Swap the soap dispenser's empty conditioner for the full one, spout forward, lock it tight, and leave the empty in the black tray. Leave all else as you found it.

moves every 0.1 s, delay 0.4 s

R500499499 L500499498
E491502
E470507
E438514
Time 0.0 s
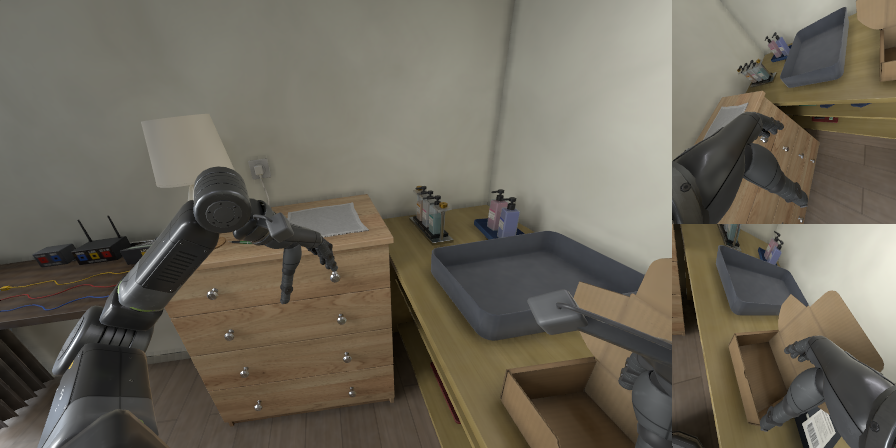C525 R566583286500600500569500573096t515488623i521606624m504606625r487607622l472604602e610541217 L480575349500600500431500428096t515512623i521394624m504394625r487393622l472396602e402575321 E544518

E406521
E378526
E361530
E355532
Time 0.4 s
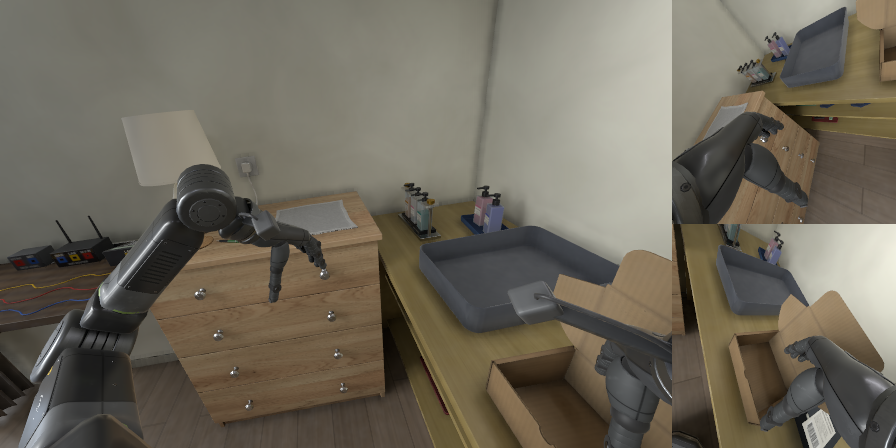C527 R562582291500600500564500577096t515488623i521606624m504606625r487607622l472604602e610540224 L471574347500600500436500423096t515512623i521394624m504394625r487393622l472396602e396574314 E540518

E361530
E379526
E408520
E444512
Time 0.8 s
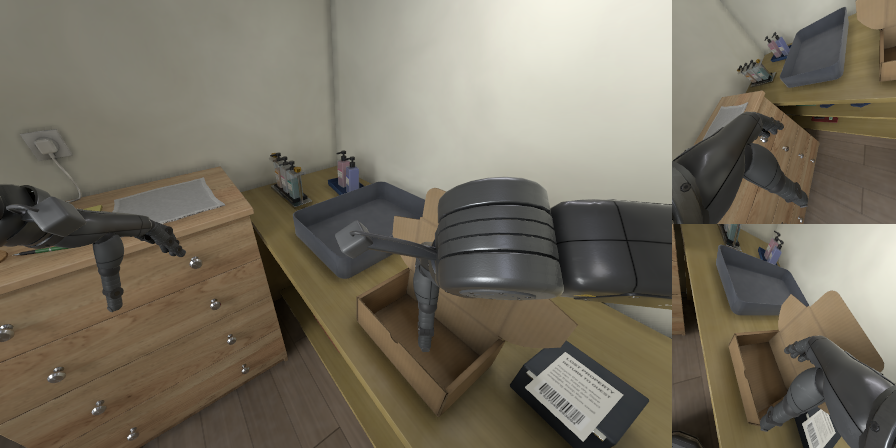C536 R516578315500600500509500600096t515488623i521606624m504606625r487607622l472604602e593536286 L410570310500600500490500400096t515512623i521394624m504394625r487393622l472396602e366570240 E506526

hold
hold
L501498500
hold
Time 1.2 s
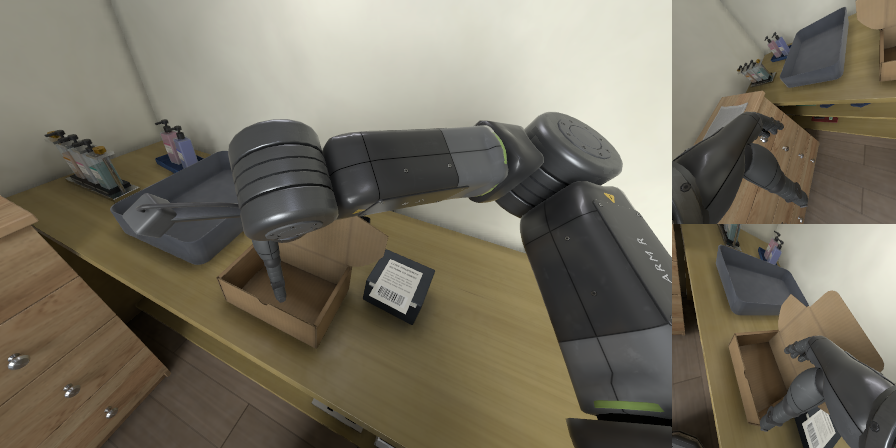C541 R479576314500600500468500595096t515488623i521606624m504606625r487607622l472604602e561534319 L384569266500600500532500405096t515512623i521394624m504394625r487393622l472396602e372568185 E481531

hold
hold
E502500
E516495
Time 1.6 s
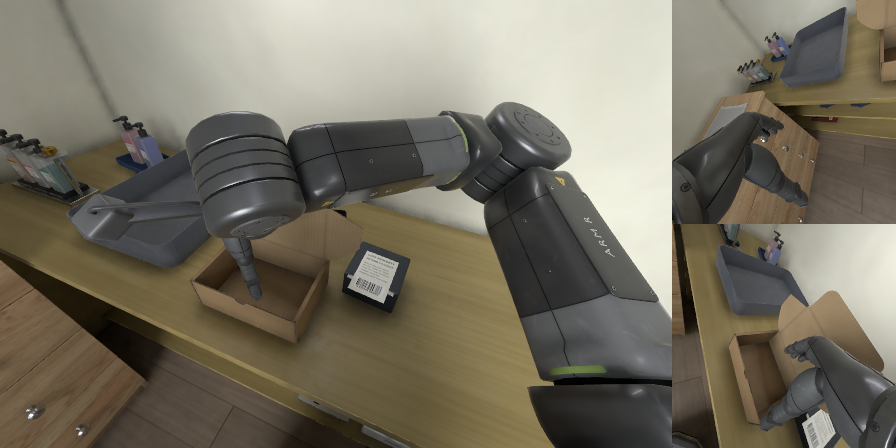C542 R474576312500600500463500593096t515488623i521606624m504606625r487607622l472604602e555534323 L381568259500600500537500407096t515512623i521394624m504394625r487393622l472396602e375568177 E478532

E543484
E577471
E607460
L501499499 E624454
E624454
E608460
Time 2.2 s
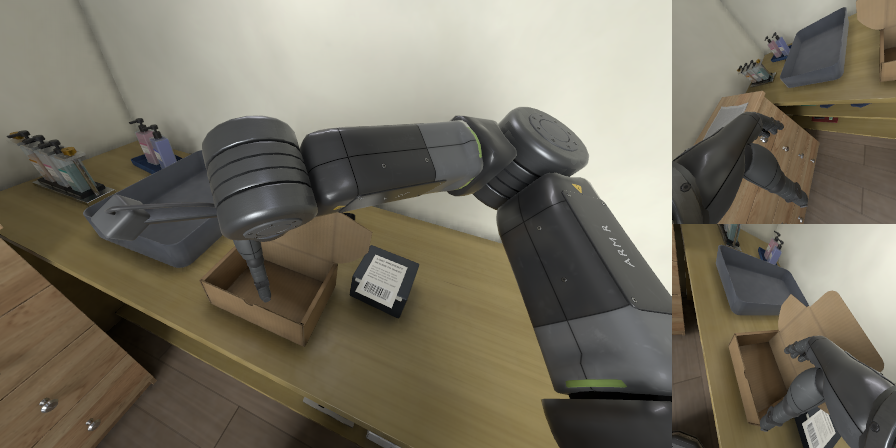C541 R479577314500600500469500595096t515488623i521606624m504606625r487607622l472604602e561535319 L384569267500600500531500405096t515512623i521394624m504394625r487393622l472396602e372568185 E482531

E578471
hold
hold
hold
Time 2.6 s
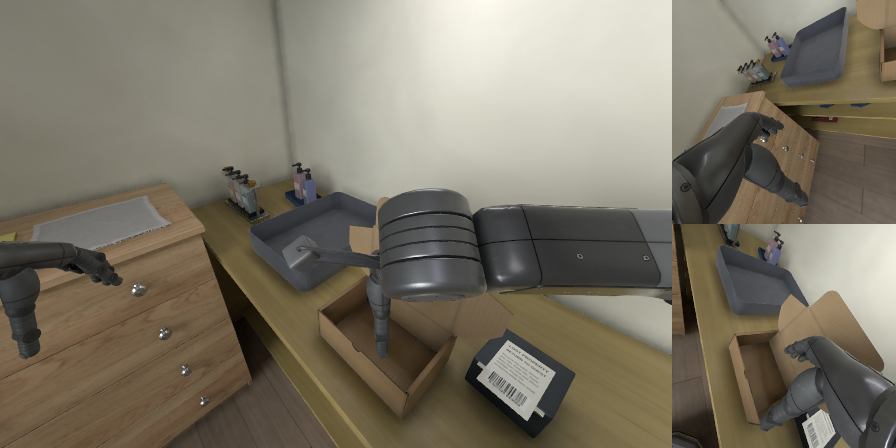C531 R522580313500600500516500599096t515488623i521606624m504606625r487607622l472604602e597539279 L415573316500600500484500401096t515512623i521394624m504394625r487393622l472396602e367572249 E510520

hold
hold
hold
hold
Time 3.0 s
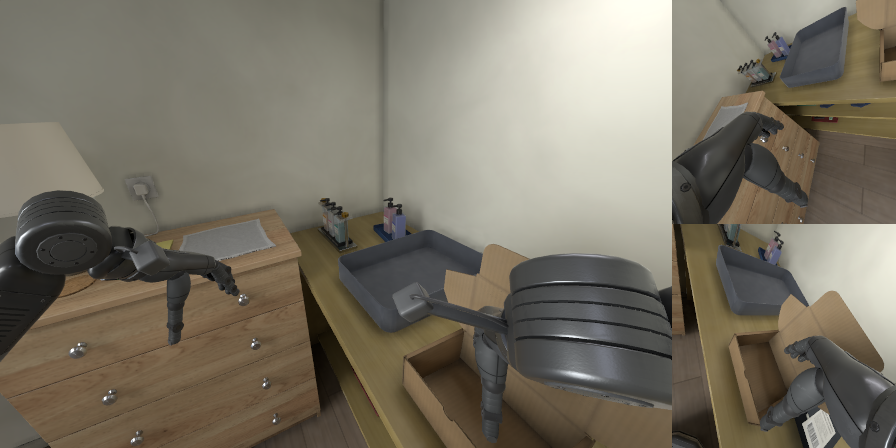C524 R543583304500600500541500591096t515488623i521606624m504606625r487607622l472604602e607541253 L441575335500600500458500409096t515512623i521394624m504394625r487393622l472396602e377575283 E525514

hold
Li501500500r500507501l500501500
Li502500500m501500500r500533498l502518507
Lm502500500r502562474l505549500
Li502500500r502556453l507563475
Lr503533451l505546453
Lr502508471l503518460
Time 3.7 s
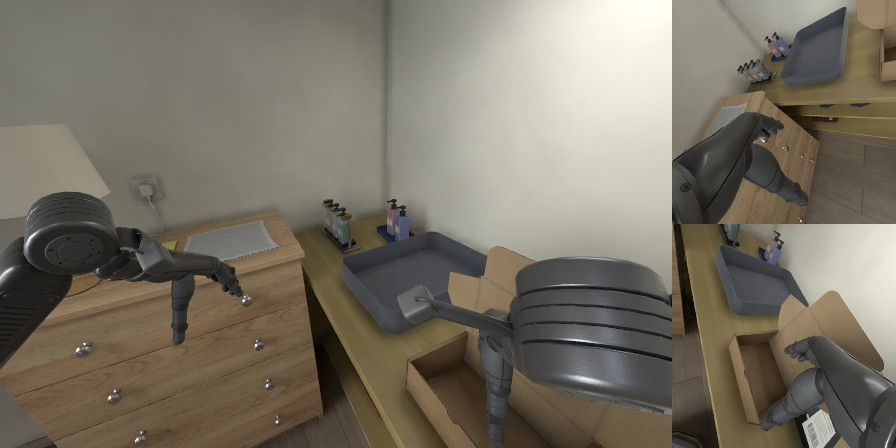C524 R544583304500600500542500591096t515488623i521606624m504606625r487607622l472604602e607541252 L442575335500600500458500409096t515512623i522394624m504394625r487397622l472397603e377575284 E525514

Ll500501479
Ll501500496
Lr500499496l501499496
Ri501500500r500494501l500499500
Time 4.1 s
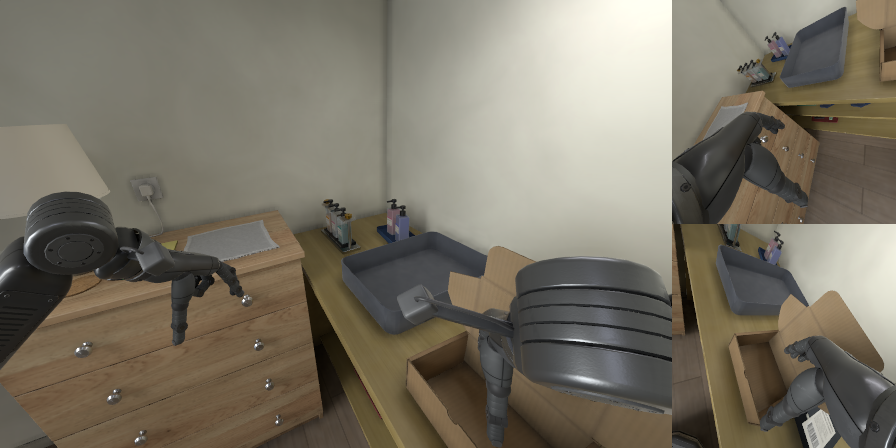C524 R544583304500600500542500591096t515488623i521606624m504606625r487607622l472604602e607541252 L442575335500600500458500409096t515512623i524395624m506394625r490460572l478462567e377575284 E525514

Ri502500500m501500500r500467498l502482507 Ll500499498
Rm502500500r502438474l505451500
Rm502500500r502444453l507437475
Ri501500500r503467451l505454453
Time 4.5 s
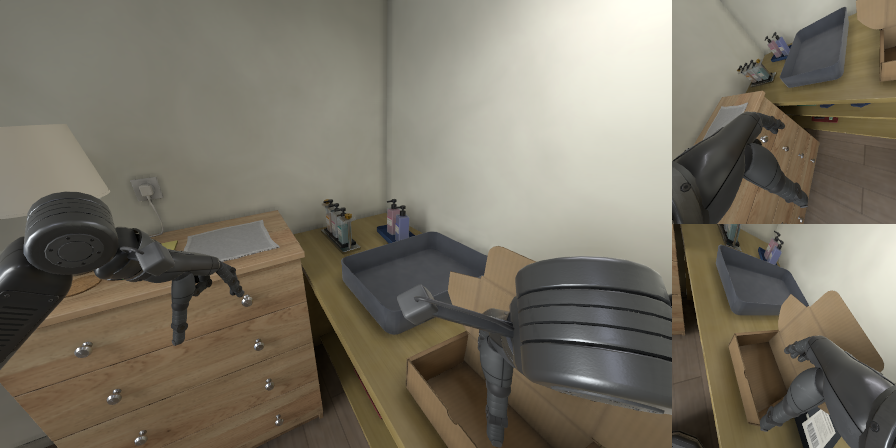C524 R544583304500600500542500591096t515488623i521606624m504606625r487607622l472604602e607541252 L442575335500600500458500409096t515512623i524395624m506394625r490460568l479461561e377575284 E525514

Rr502492471l503482460
Rl500499479
Rl501500496
Rr500501496l501501496
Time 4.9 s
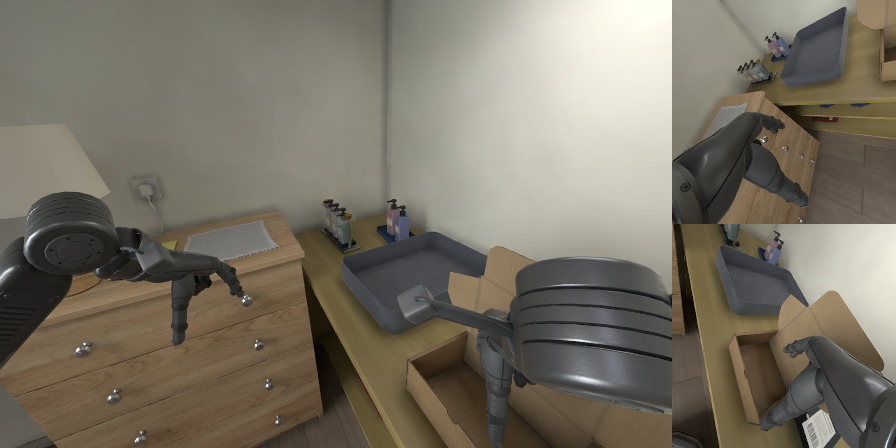C524 R544583304500600500542500591096t515488623i523606624m506606625r490541580l478539582e607541252 L442575335500600500458500409096t515512623i524395624m506394625r490460567l479461560e377575284 E525514

L501499501
Rr500500498l500500498 L502499504502501499500
Rr500500499l500500499 L502500508503502499500
L503501513504503499500e503508503
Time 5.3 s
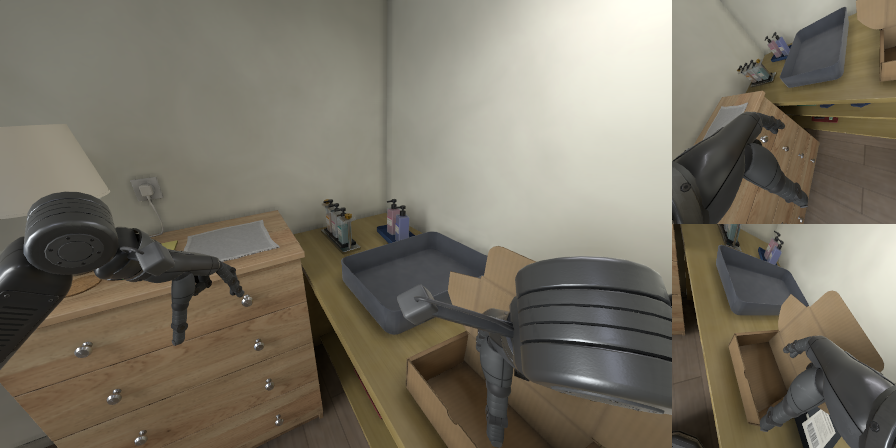C524 R544583304500600500542500591096t515488623i524605624m506606625r490539570l479538562e607541252 L442575335500600500458500409096t515512623i524395624m506394625r490460567l479461560e377575284 E525514

L503501518505504499500e504510505
L504501522506505498500e506510506
L505503527507505498500e507511507
L506503530509506499500e508512508
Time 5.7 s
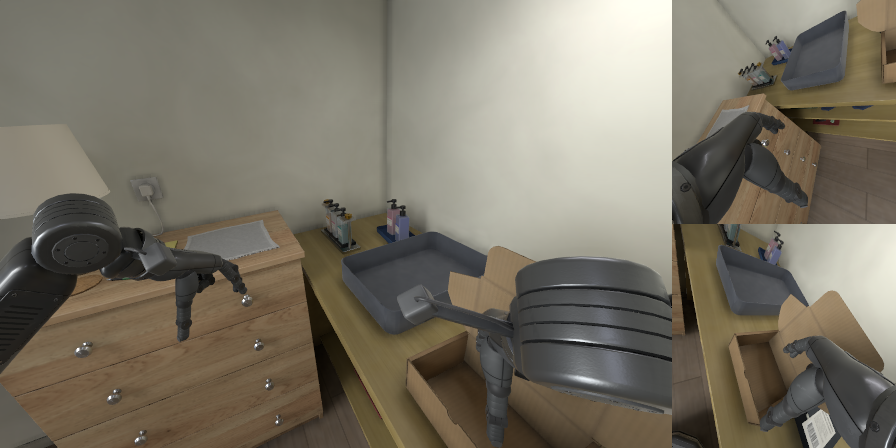C524 R544583304500600500542500591096t515488623i524605624m506606625r490540567l479539559e607541252 L442576338501600503456503410096t515512623i524395624m506394625r490460567l479461560e378576284 E525514

L507506534511507500500e509513509
L509506537513507501500e510512510
L511507540514507503500e513513513
L513507542515508505500
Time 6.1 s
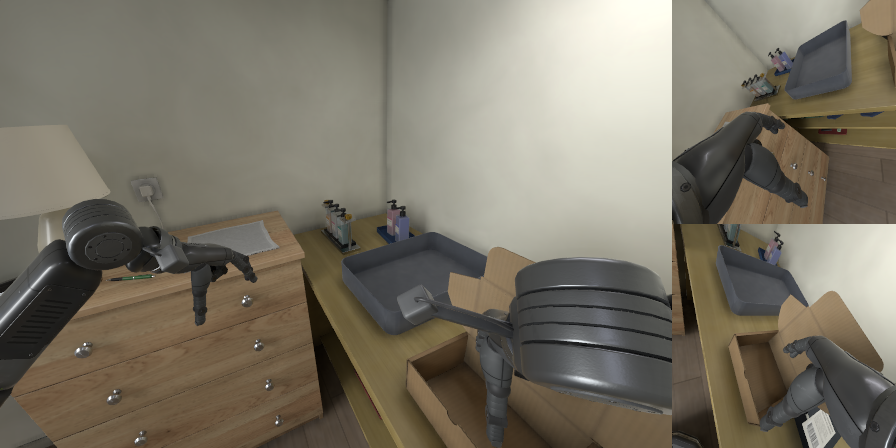C524 R544583304500600500542500591096t515488623i524605624m506606625r490540567l479539559e607541252 L444577349504599511450511414096t515512623i524395624m506394625r490460567l479461560e380579286 E525514

L515508544517509507500
L518508546519510509500e517511516
L521508546520510511500e518508517
L524506545522511514500e520505518
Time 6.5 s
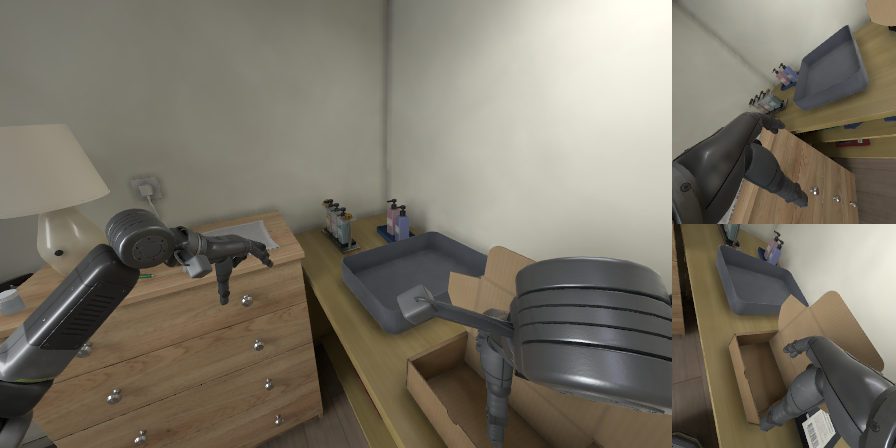C524 R544583304500600500542500591096t515488623i524605624m506606625r490540567l479539559e607541252 L448581369502595531439526425096t515512623i524395624m506394625r490460567l479461560e385585293 E525514

L530505543523512516500e523503520
L541504538522514516500e527502523
L555503532520516515500e532500526
L565501526518517514500e537496527
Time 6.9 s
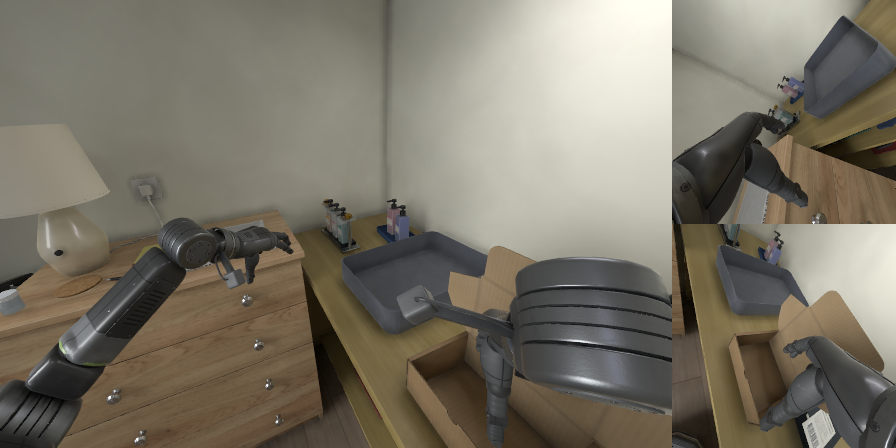C524 R544583304500600500542500591096t515488623i524605624m506606625r490540567l479539559e607541252 L456584390494583556424532444096t515512623i524395624m506394625r490460567l479461560e394588300 E525514

L567500519513515510500e538490526
L563504512503511505500e538485525
L557507508494507502500e538479523
L550504506491503501500e537474520
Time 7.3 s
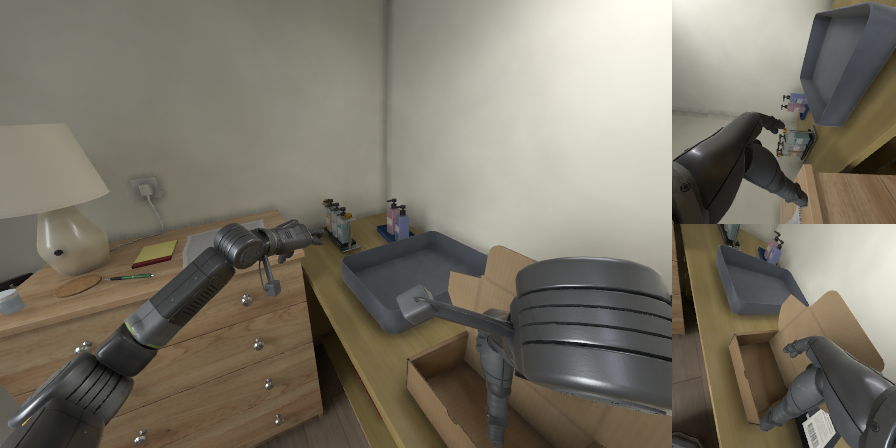C524 R544583304500600500542500591096t515488623i524605624m506606625r490540567l479539559e607541251 L477586405492562578408526471096t515512623i524395624m506394625r490460567l479461560e407587311 E525514

L544499504492501501500e535470517
L535496503491499501500e533468514
L522495502484492498500e529465510
L508496498475484493500e525464507
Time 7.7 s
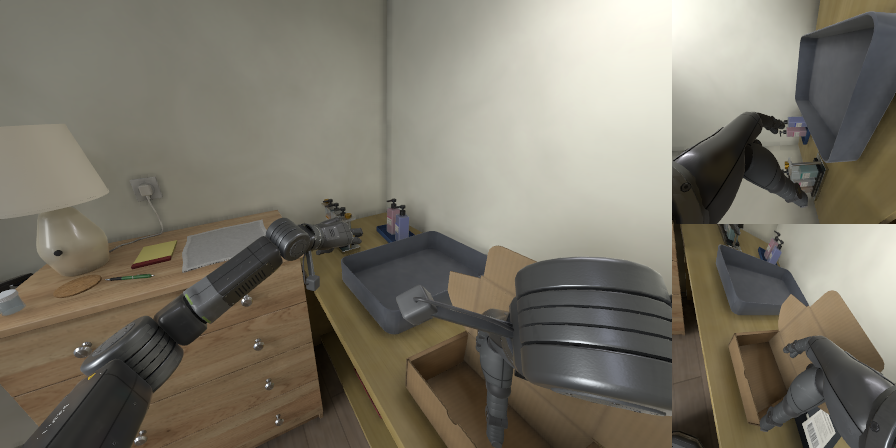C524 R544583304500600500542500591096t515488623i524605624m506606625r490540567l479539559e607541252 L499588410498563578404520481096t515512623i524395624m506394625r490460567l479461560e418582318 E525514

L498495494471479490500e520467504
L494490491472477489500e515469501
L493486491475476490500e516471500
L492483492479478492500e515472499
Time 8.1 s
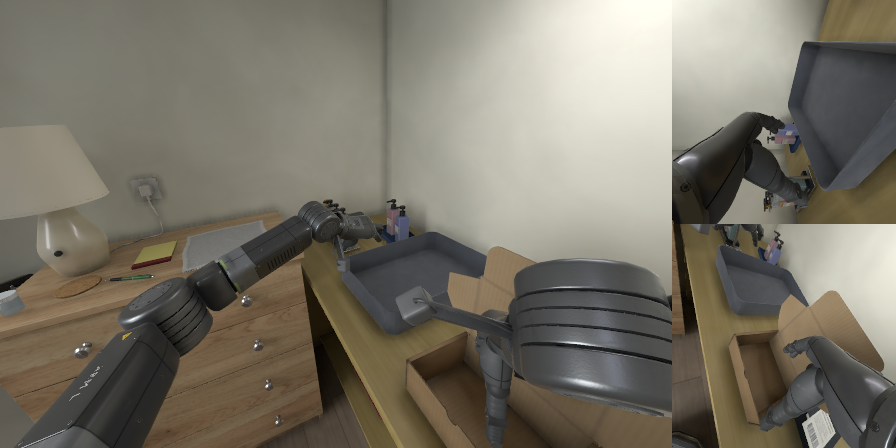C524 R543583304500600500542500591096t515488623i524605624m506606625r490540567l479539559e606541252 L511588411493581558408517465096t515512623i524395624m506394625r490460567l479461560e434565325 E525514

L493481492483480493500e512477498
L493482492486482493500e509480498
L494482494489485494500e507484497
L495483495491488496500e509486497
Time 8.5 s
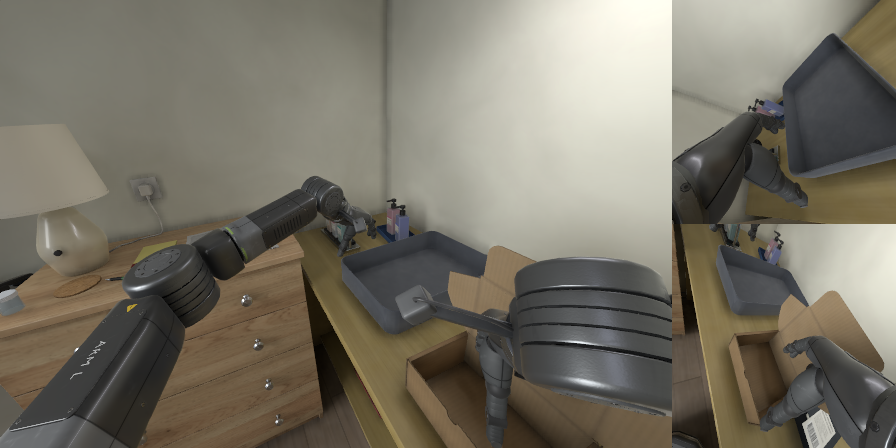C524 R543583304500600500542500591096t515488623i524605624m506606625r490540567l479539559e607541252 L508585407492596526425511435096t515512623i524395624m506394625r490460567l479461560e439555325 E525514

L497488495493491497500e508489498
L498491497496494498500
L499495498499497499500
hold
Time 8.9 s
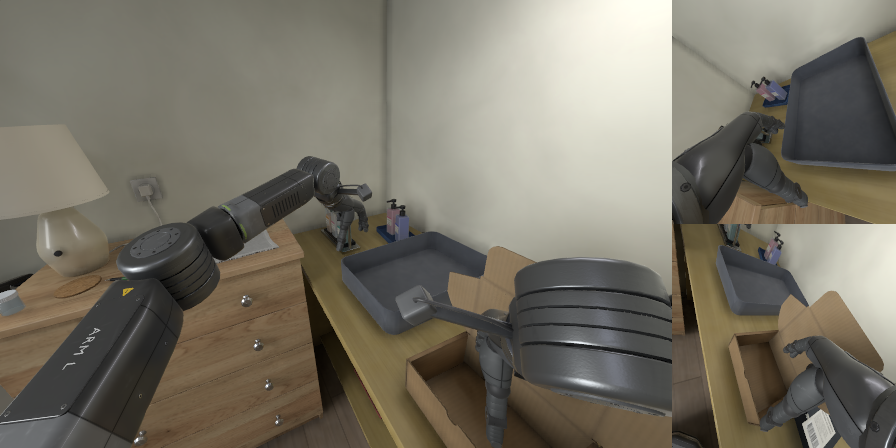C524 R543583304500600500542500591096t515488623i524605624m506606625r490540567l479539559e607541252 L505578404498600504445502416096t515512623i524395624m506394625r490460567l479461560e442544324 E525514

L500499498
hold
hold
hold
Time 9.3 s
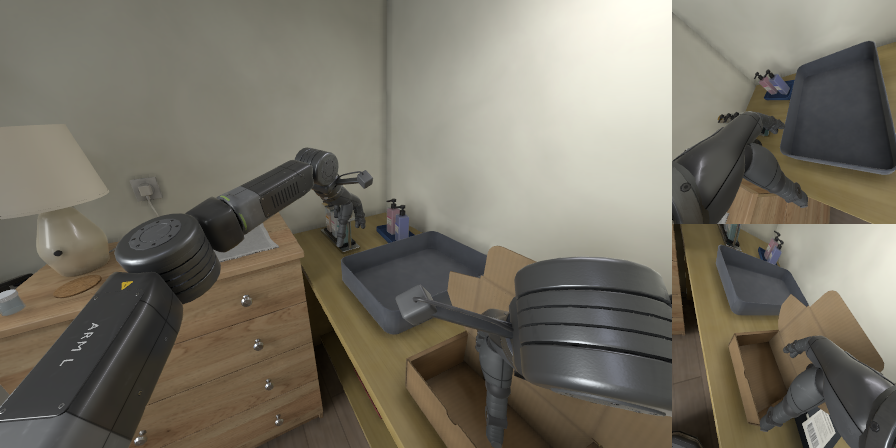C524 R543583304500600500542500591096t515488623i524605624m506606625r490540567l479539559e606541252 L505575403500600500450500413096t515512623i524395624m506394625r490460567l479461560e443542323 E525514

hold
L500497497
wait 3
R498497510500499500500t500503501i500494501m500497500 Lt500497501i500506501m500503500
R495495523500498500500t500508501i500489501m500492500 Lt500492501i500511501m500508500
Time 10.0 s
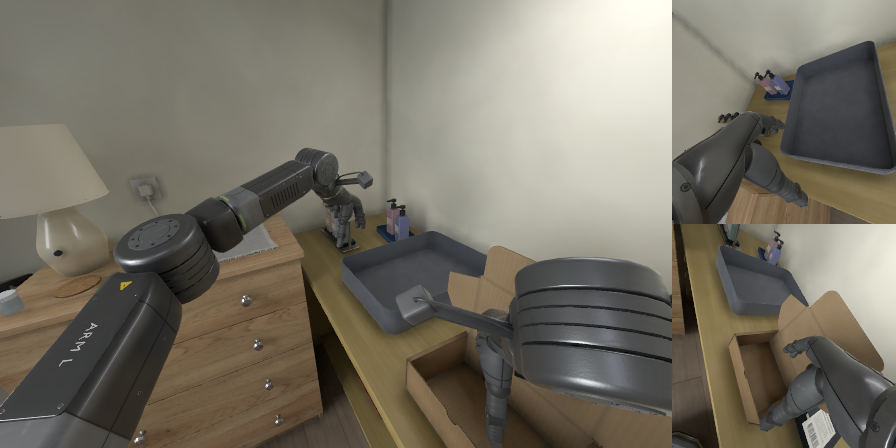C524 R543583304500600500542500591096t515488623i524605624m506606625r490540567l479539559e606541252 L505575403500600500450500413096t515512623i524395624m506394625r490460567l479461560e442542323 E525514

R491493537500497500500t500512501i500486501m500488500 Lt500488501i500514501m500512500
R489491546501497500500t500511501i500488500m500488500 Lt500489501i500512500m500512500
R488490551501496500500t500512500i500489500m500488500 Lt500488500i500511500m500512500
R489490551501496500500t500512500i500489500m500488500 Lt500488500i500511500m500512500
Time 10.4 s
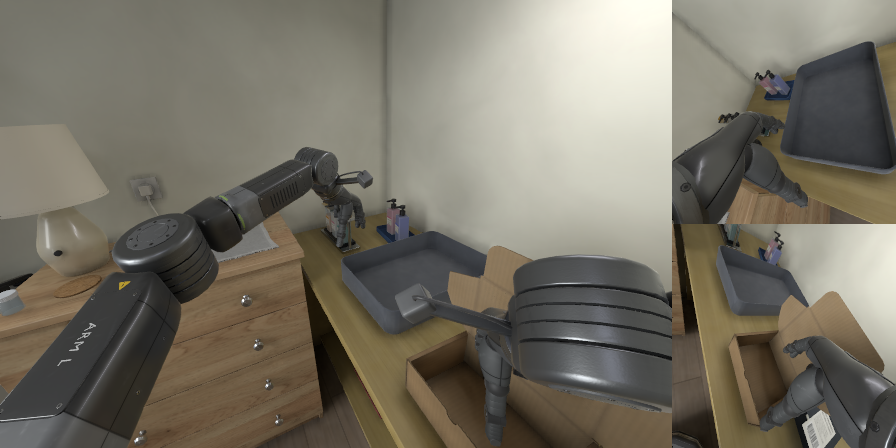C524 R543583305500600500541500591096t515488623i524604625m506606625r490540567l479539559e606541252 L505575403500600500450500413096t515512623i524396625m506394625r490460567l479461560e442542323 E525514

R489490551501496500500t500511500i500489500m500488500 L501499498t500489500i500511500m500512500
R488490550501496500500t500511500i500495500m500488500 Lt500489500i500504500m500512500
R489491548502496500500t500509500i500495500m500495500 Lt500491500i500505500m500505500
R490491544502497500500t500503500i500497500m500495500 Lt500497500m500505500
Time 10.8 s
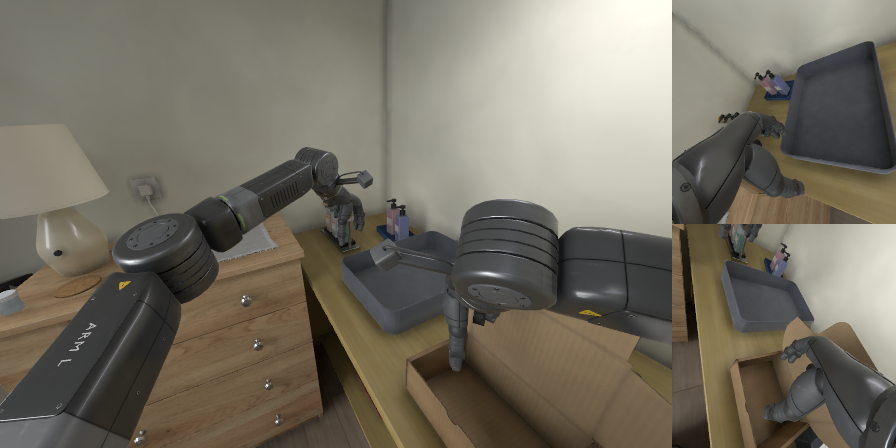C524 R539580324500600499537501593073t515502625i524588626m506592625r490540567l479539559e597541260 L505575403500600500450500413073t515498625i524412626m506409625r490460567l479461560e442542323 E525514

R493493533501498500500t500503500 L500498498499500501500t500497500i500504500
R495495522501498500500t500504499i500497499m500496499r500500499 Lt500496499i500503499m500504499r500500499
R498496510t501519496i499490498m500490497r500500497l500500498 Lt501481496i499510498m500510497r500500497l500500498
Rt500503500i500498500m500498500r500500499l500500501 Lt500497500i500502500m500502500r500500499l500500499
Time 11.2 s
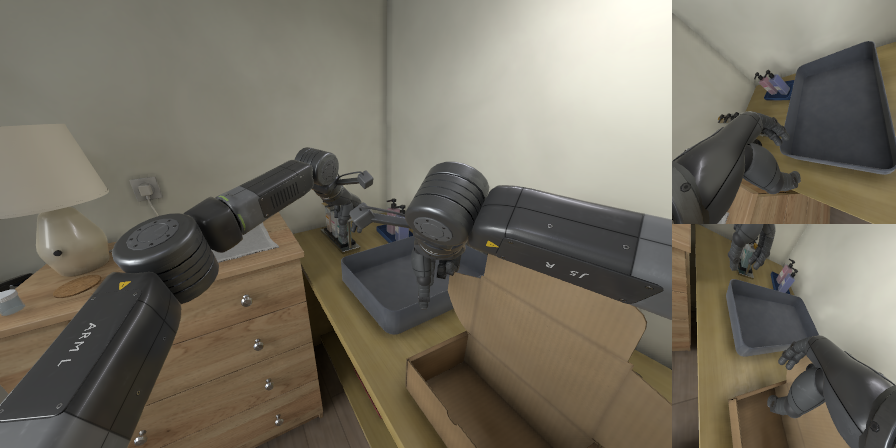C524 R534576345500600499532501595048t515515625i524578626m506578625r490540567l479539559e584541268 L505575403500600500450500413048t515485625i524421626m506422625r490460567l479461560e442542323 E525514

Rt500497501i500502501m500502501l500500501 Lt500503501i500498501m500498501l500500501
Rr500500501 Lr500500501l500500501
R500499499 Li500497500
Rt500498500 Lt500502500
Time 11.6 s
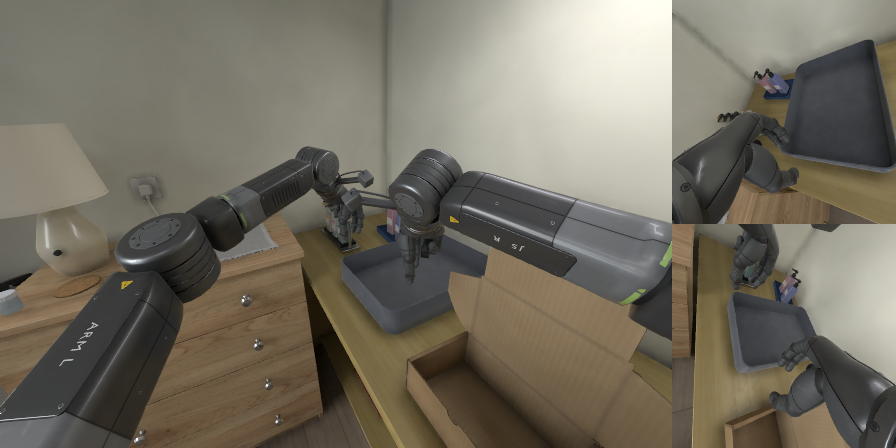C524 R532574356501600500529500596029t516526623i523570624m506571624r490540565l479539558e574541272 L505575402499600499450499413029t516474623i523430624m506429624r490460565l479461559e443542323 E525514

Re499498499
Re498487496
Re496480495
Re496478493
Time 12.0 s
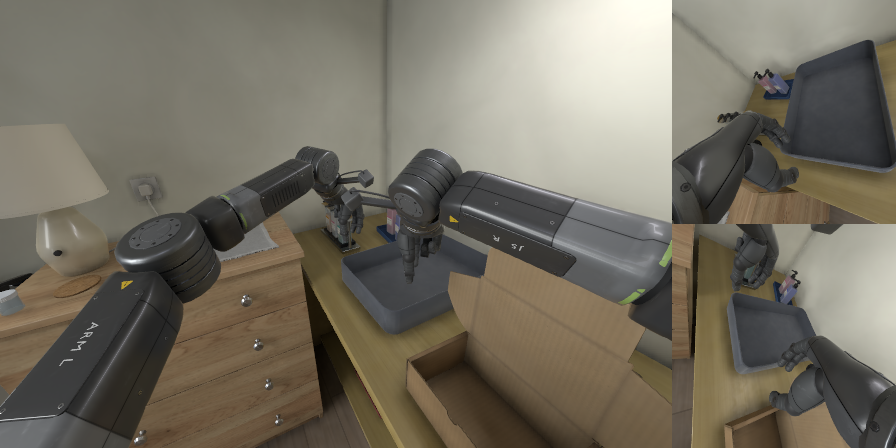C524 R531574356500600500529500596040t515520625i523574626m506575625r490540566l479539560e574541272 L505575403499600499450499413040t515480625i524426626m506425625r490460566l479461560e443542323 E525514

Re494480493
Re491478493
hold
hold
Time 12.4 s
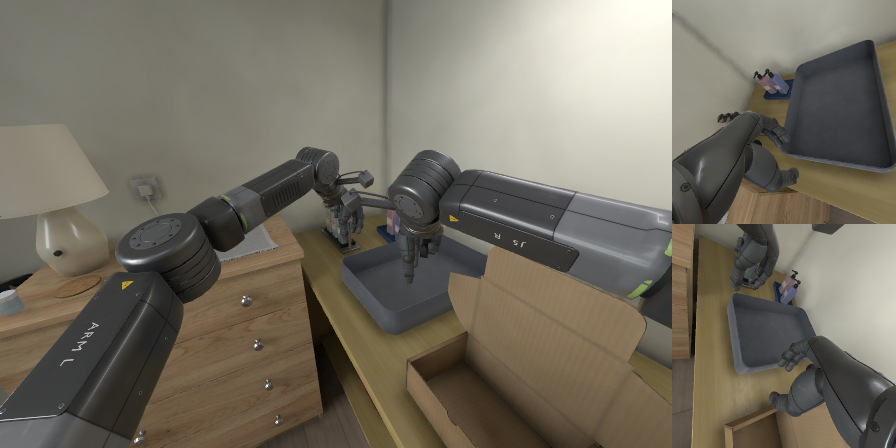C524 R531574356501600500529500596041t515519624i523575626m506575625r490540566l479539560e574536270 L505575403499600499450499413041t515481624i524425625m506425625r490460566l479461560e443542323 E525514

Re498499500 L501498499
hold
hold
hold
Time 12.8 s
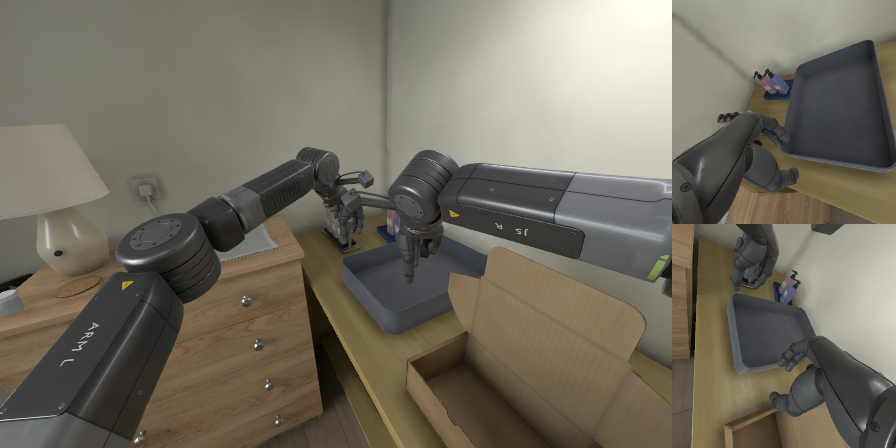C524 R532574356501600500529500596041t515519624i523575626m506575625r490540566l479539560e572528268 L505576403499600499450499413041t515481624i524425625m506425625r490460566l479461560e444542323 E525514

B502502500
B507507499
B513512498
B519518498
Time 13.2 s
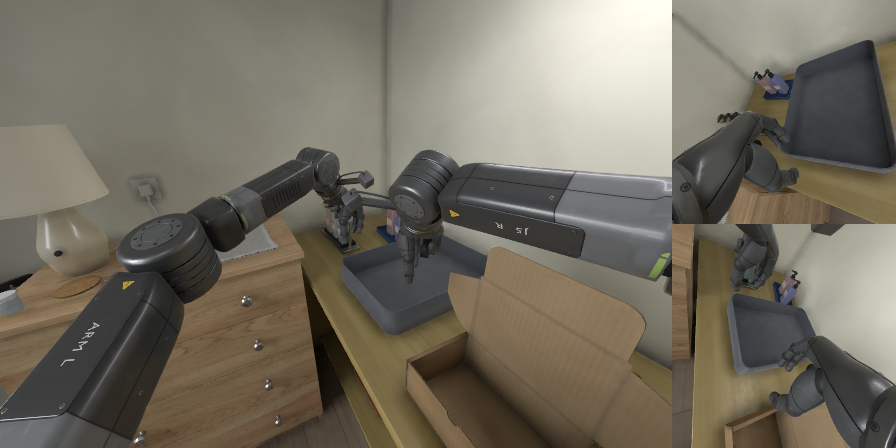C524 R531574356500600500529500596041t515519624i523575626m506575625r490540566l479539560e572528268 L505576403499600499450499413041t515481624i524425625m506425625r490460566l479461560e444542323 E525514

B524523498
B530528496
B534533496
B538536496
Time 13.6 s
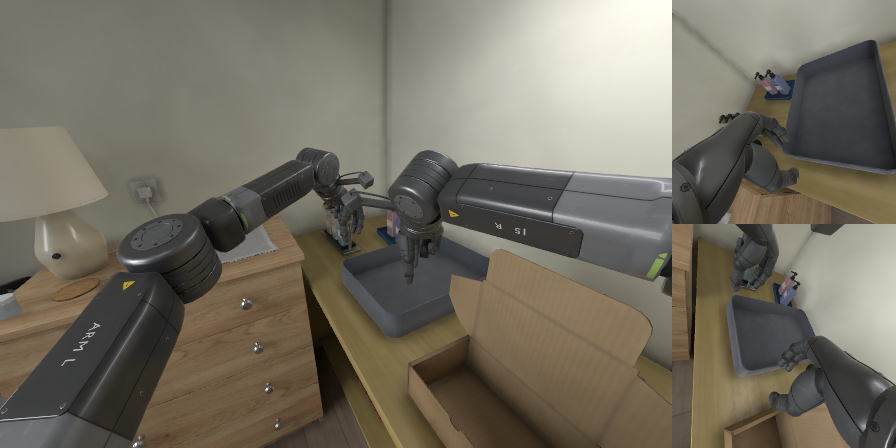C524 R531574357500600501529499596041t515519624i523575626m506575625r490540566l479539560e571528269 L505575403499600500450499413041t515481624i524425625m506425625r490460566l479461560e444543324 E525514

B542539495
B545542494
B547545494
B549547495
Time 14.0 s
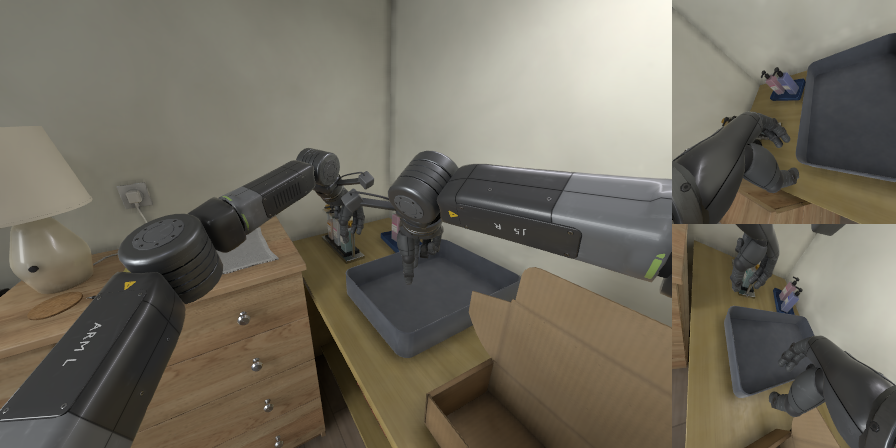C524 R531575357500600500529500596041t515519624i523575626m506575625r490540566l479539560e571528268 L505576403499600499450499413041t515481624i524425625m506425625r490460566l479461560e444542324 E525514

B551548494
B551548494
B551548494
B550548494
